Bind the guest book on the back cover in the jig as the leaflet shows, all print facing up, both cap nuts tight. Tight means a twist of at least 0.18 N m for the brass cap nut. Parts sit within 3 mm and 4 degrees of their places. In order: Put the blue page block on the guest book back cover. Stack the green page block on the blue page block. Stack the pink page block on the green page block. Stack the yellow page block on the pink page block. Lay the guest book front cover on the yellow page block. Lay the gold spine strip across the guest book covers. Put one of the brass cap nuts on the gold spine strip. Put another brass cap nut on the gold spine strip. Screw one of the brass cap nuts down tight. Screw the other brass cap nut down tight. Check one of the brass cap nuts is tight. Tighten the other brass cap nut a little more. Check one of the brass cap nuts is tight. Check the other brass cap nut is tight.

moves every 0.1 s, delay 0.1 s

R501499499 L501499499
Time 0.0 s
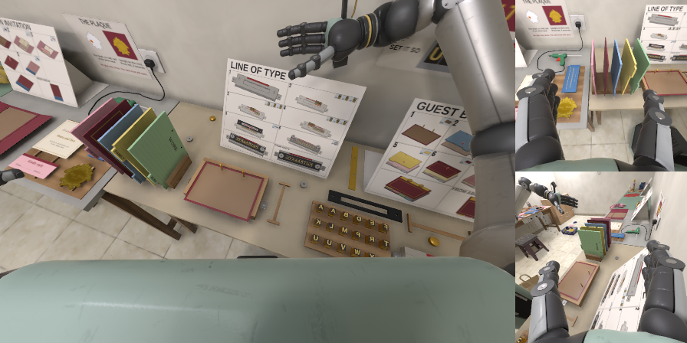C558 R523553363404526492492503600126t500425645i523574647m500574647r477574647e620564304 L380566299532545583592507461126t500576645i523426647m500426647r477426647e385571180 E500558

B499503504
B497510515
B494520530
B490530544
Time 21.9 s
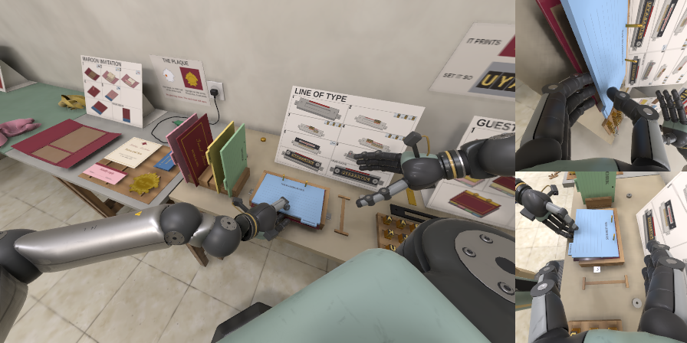C547 R573589329426561528535500594126t500425645i523574647m500574647r477574647e636544230 L523617321562556555542417537016t500518644i523484647m500484646r477484646e401580276 E474546

L493497482
L493494482
L493491482
L495491486
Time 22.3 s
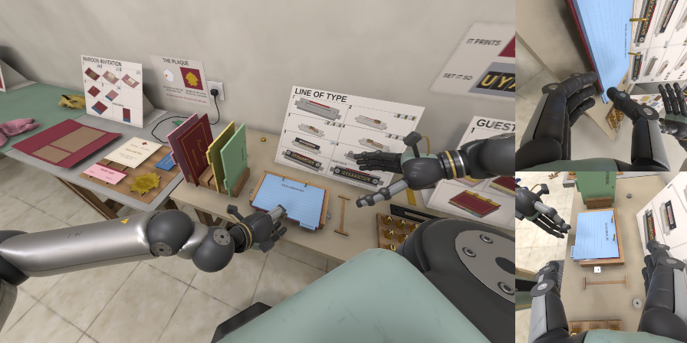C546 R573589329426561528535500594126t500425645i523574647m500574647r477574647e636544230 L520615314562557555543418537016t500518644i523484646m500484646r477484646e398579275 E474546

Li500500501
hold
hold
hold
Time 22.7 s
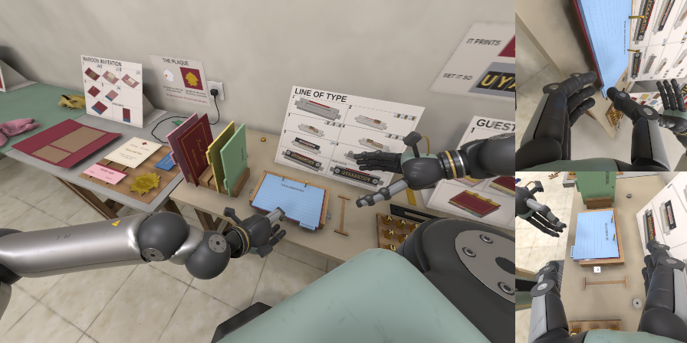C546 R573589329426561528535500594126t500425645i523574647m500574647r477574647e636544230 L519614311562557554543418538016t500518644i523484647m500484646r477484646e397577275 E474546

L493496502504502505500
L485493506508504511500
L477490511513506516500
L471488514516508520500
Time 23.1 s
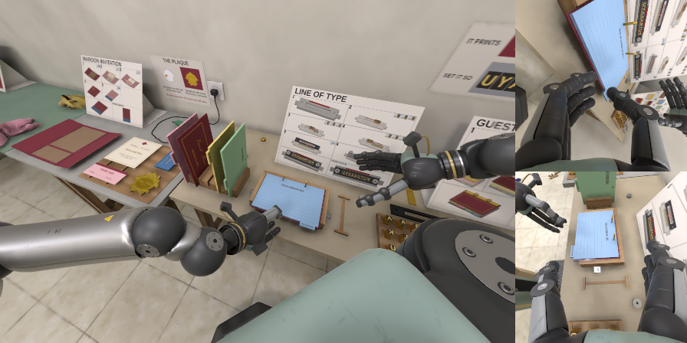C546 R573589329426561528535500594126t500425645i523574647m500574647r477574647e636544230 L515612313558559557553420528016t500518644i523484647m500484646r477484646e397572276 E474546

L469487515517509522500e491465499
L468486516518509523500e490467497
L466486517519509524500
L467487516518509523500
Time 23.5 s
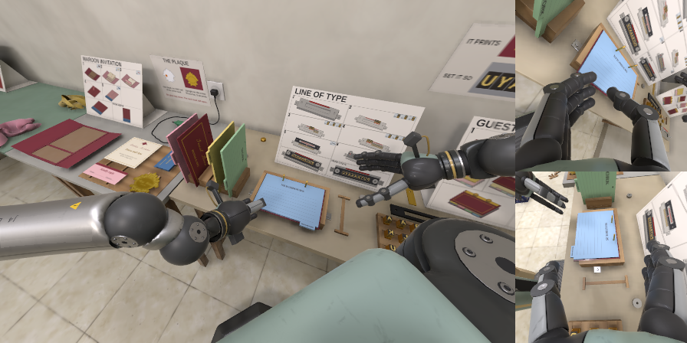C546 R573589329426561528535500594126t500425645i523574647m500574647r477574647e636544230 L501607321546560566579439500016t500518644i523484647m500484646r477484646e392558275 E474546

L467487516518509523500
L467487516519510523500
L469488515518509522500
L471490513516508521500
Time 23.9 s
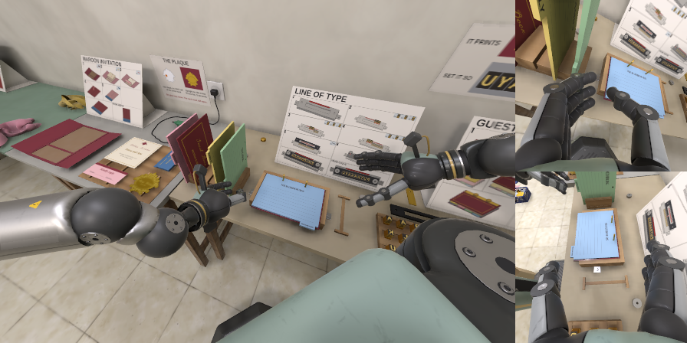C546 R573589329426561528535500594126t500425645i523574647m500574647r477574647e636544230 L484601330535553578594479472016t500518644i523484647m500484646r477484646e383553266 E474546

L478492510512506516500
L484494507509504511500
L491496503505502506500
L497498500502501502500
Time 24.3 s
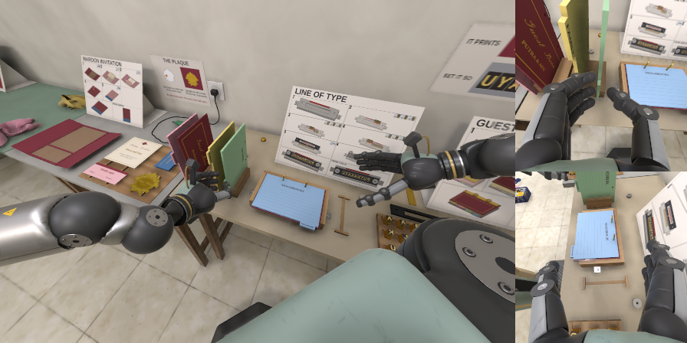C546 R573589329426561528535500594126t500425645i523574647m500574647r477574647e636544230 L477598334531548582594499465016t500518644i523484647m500484646r477484646e379554260 E474546

hold
hold
L502504503
L504508508500501499500
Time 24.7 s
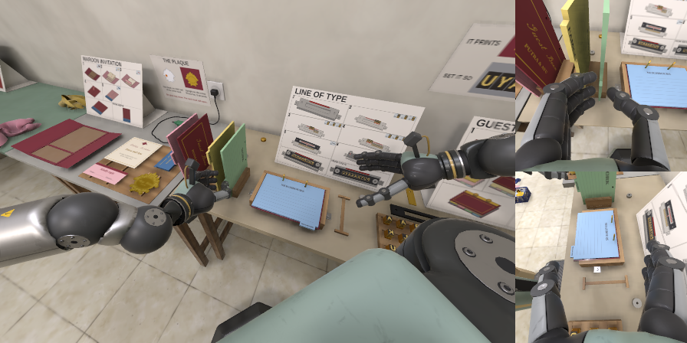C546 R573589329426561528535500594126t500425645i523574647m500574647r477574647e636544230 L477598334531547582593501464016t500518644i523484647m500484646r477484646e378554259 E474546

L505508512
L505505512
L506504513
L506502513
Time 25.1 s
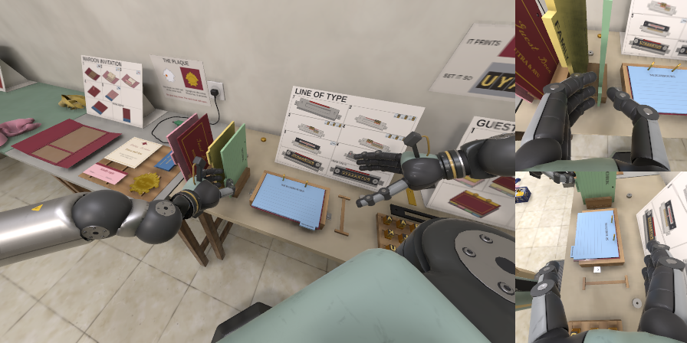C546 R573589329426561528535500594126t500425645i523574647m500574647r477574647e636544230 L480602340532547582593500463016t500518644i523484647m500484646r477484646e380558263 E474546

L505501512
L505501510
L502500506
hold
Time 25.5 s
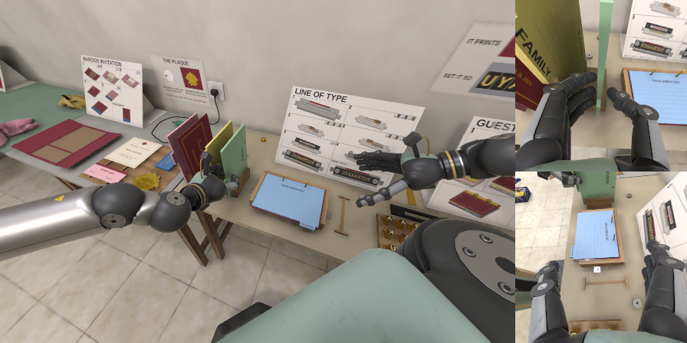C546 R573589329426561528535500594126t500425645i523574647m500574647r477574647e636544230 L482603345533547582593500463016t500518644i523484647m500484646r477484646e383559265 E474546

hold
hold
Lt500498500i500505499m500503500r500503500
L500500499t500496500i500506499m500505500r500505500
hold
